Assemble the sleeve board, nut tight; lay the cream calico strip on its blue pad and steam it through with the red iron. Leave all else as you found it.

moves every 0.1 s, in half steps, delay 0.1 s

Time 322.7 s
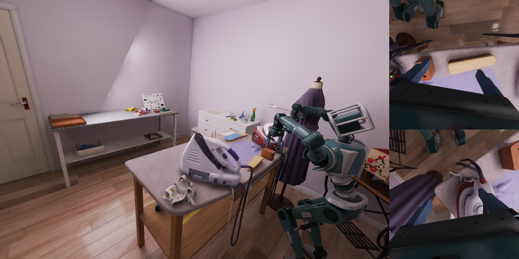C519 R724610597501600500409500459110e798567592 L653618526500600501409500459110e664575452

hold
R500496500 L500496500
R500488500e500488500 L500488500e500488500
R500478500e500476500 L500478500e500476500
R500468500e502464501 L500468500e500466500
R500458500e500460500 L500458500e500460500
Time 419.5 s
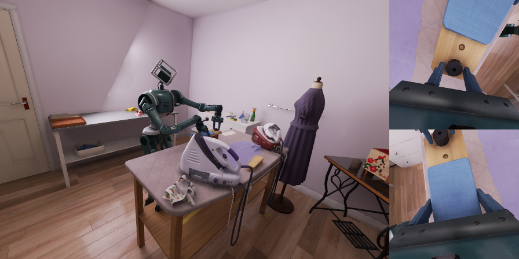C519 R535638611544579542568502427099e450613547 L565634638500600500417500556046e529593702

L499502502500406500500
L500500500500430500500
L500498500500460500500
hold
hold
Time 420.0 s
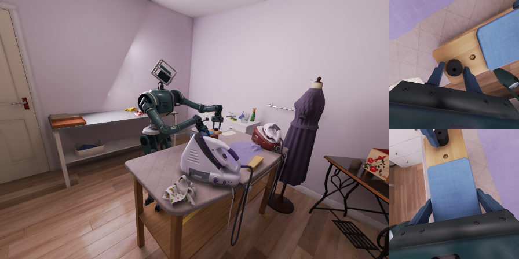C519 R535638611544579542568502427099e450613547 L565634638500600500400500495046e528596700

L500500500498500499460
L500500500498500499460
L499500502500500500460
L502500501500500500463
hold
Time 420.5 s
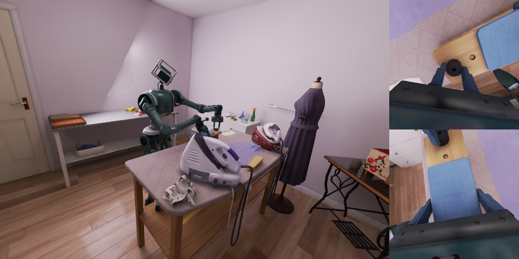C519 R535638611544579542568502427099e450613547 L564634638500600500400500495037e528597700

hold
hold
hold
L500500500500528500500
L500500500503558500500e505484507
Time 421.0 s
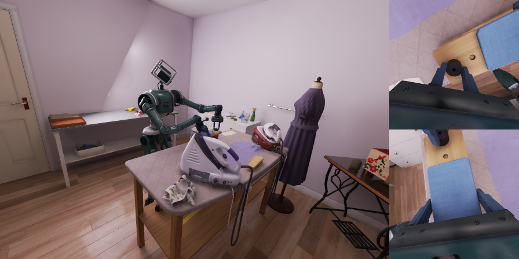C519 R535638611544579542568502427099e450613547 L564634638500600500400500497036e528597700

L500500500503584500500
L500500500501604498500
L500500500501610498500
L500500500503610500500
L500500500501612498500
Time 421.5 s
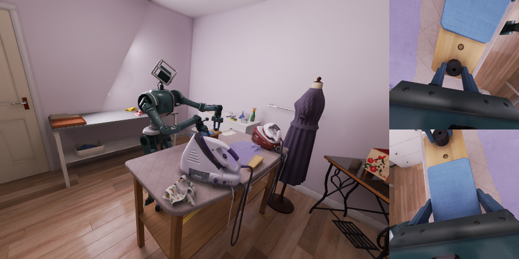C519 R535638611544579542568502427099e450613547 L564634638500600500433500575036e529593702

L500500500501612498500
L500500500503612500500
L500500500503612500500e504484501
L500500500504612498500
L500500500503612497500
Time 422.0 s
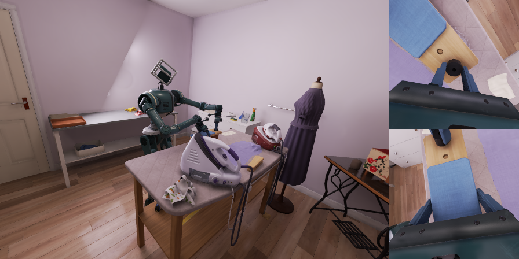C519 R535638611544579542568502427099e450613547 L565634638499600499531501595036e529590703

L500500500503612497500
L500500500503612497500
L500500500503612497500
L500500500503612497500e503484503
L500500500503612497500
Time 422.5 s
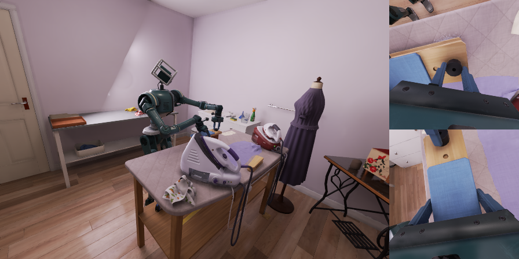C519 R535638611544579542568502427099e450613547 L565634638499600499599501511036e530587703

L498500499501612496500
L498500499500612497500
L498502499500612497500
L498502499500614497500
L498502499500614497500
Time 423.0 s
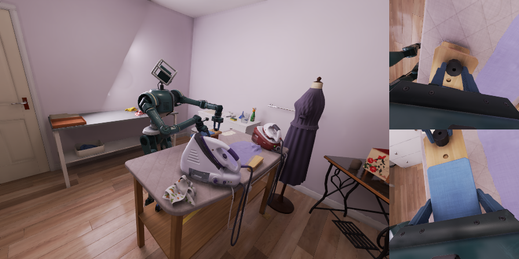C519 R535638611544579542568502427099e450613547 L565634638500600500568501426036e530585704

L498502499500612500500
L497502500500612500500e502488504
L497502500500612500500
L497502500500610500500
L497502500501594498500
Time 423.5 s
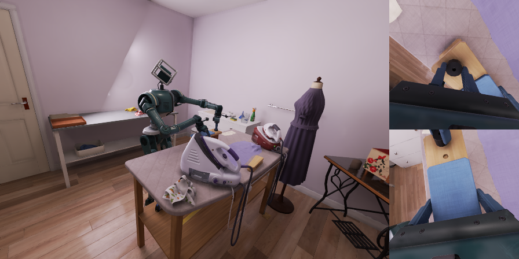C519 R535638611544579542568502427099e450613547 L565634638500600500471500404036e531583704

L497502500501572498500
L497502500503540500500
hold
hold
hold
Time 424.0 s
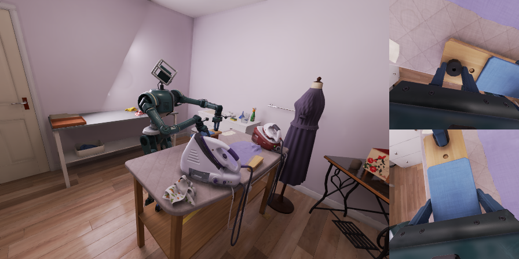C519 R535638611544579542568502427099e450613547 L565634638500600500432500426036e531582704

L500500500500500500500
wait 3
L500500500500500500510
L500500500500500500509
hold
hold
L499500502500488500500
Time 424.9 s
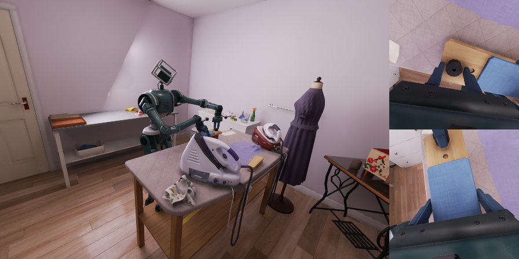C519 R535638611544579542568502427099e450613547 L565634638500600500432499427045e531582704

L497500500500464500500
L497500500500436500500
L500500500500410500500
L500500500500394500500
L500500500500390500500e499502502
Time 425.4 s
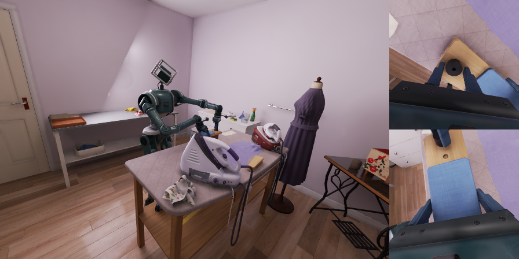C519 R535638611544579542568502427099e450613547 L565634638500600500471500404045e531584704

L500500500498390499500
L500498500497390500500
L500500500499388502500
L500500500499388502500
L498500499499388502500
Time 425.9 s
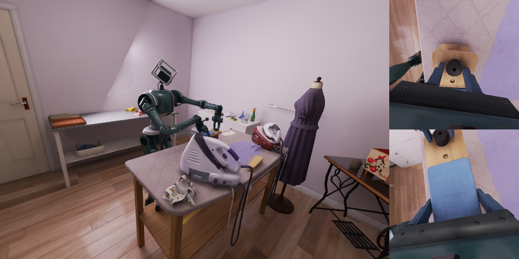C519 R535638611544579542568502427099e450613547 L565634638500600500575500433045e530586704

L499500502500388500500e498506499
L500498500500388500500
L500500500499388502500
L500500500499388502500e498506499
L500500500500388500500
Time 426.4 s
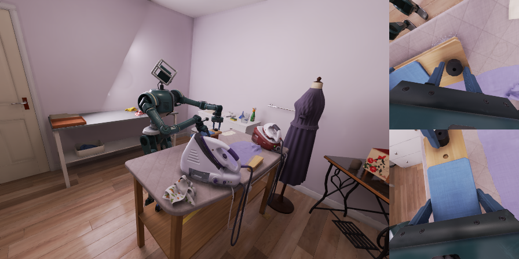C519 R535638611544579542568502427099e450613547 L564634638500600500598500521045e530588703

L500498500498390499500
L500500500497390500500
L499500502499388502500
L500500500499388502500e498506499
L500500500499388502500
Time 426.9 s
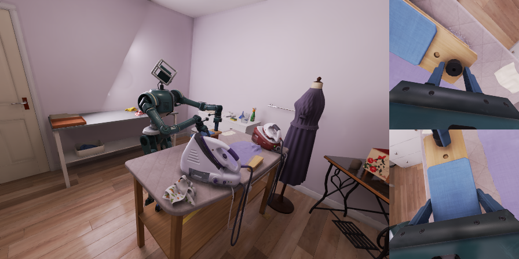C519 R535638611544579542568502427099e450613547 L565634638500600500521500598045e529591702

L500498500500388500500
L500500500500390500500
L500500500497388500500
L499500502497388500500e496512499
L499500502500388500500
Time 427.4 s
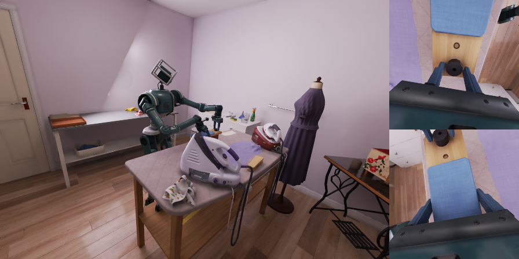C519 R535638611544579542568502427099e450613547 L565634638500600500434500575045e528594701

L500498500500394500500
L500500500499412502500
L500500500497440500500
L500500500498470499500
hold
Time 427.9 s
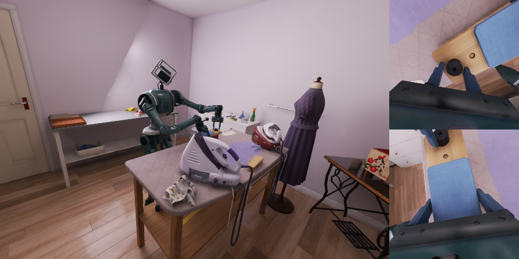C519 R535638611544579542568502427099e450613547 L565634638500600500400500499045e527598700

hold
L500500500500500500460
L500500500500500500460
L500500500500500500460
L500500500500500500490
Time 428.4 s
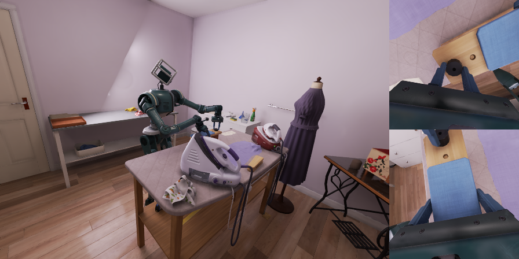C519 R535638611544579542568502427099e450613547 L564634638500600500400500495036e527598700

L500500500500500500490
L500500500500500500490
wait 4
L500500500501528498500e505490504
L500500500501558498500
L500500500501582498500
L500500500501600498500
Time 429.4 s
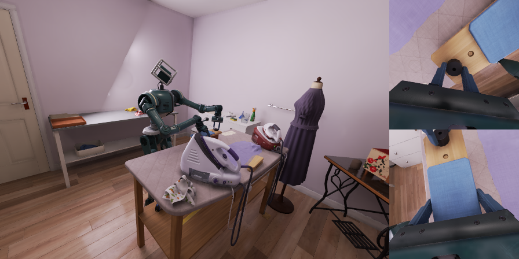C519 R535638611544579542568502427099e450613547 L565634638500600500403500523036e528596701

L500500500501610498500
L498500499501612498500
L498500499501614498500e505482507
L497500500501614498500
L497500500503612500500
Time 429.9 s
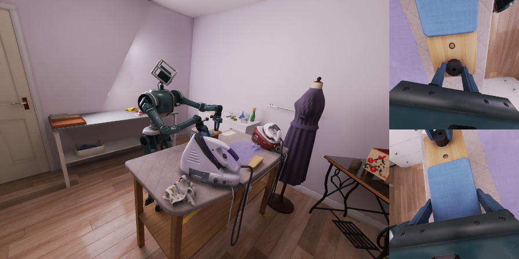C519 R535638611544579542568502427099e450613547 L565634638500600499469501595036e529593702

L497500500503610500500
L497500500503612500500
L497500500504614498500
L497500500504612498500
L499500502504612498500e503484503
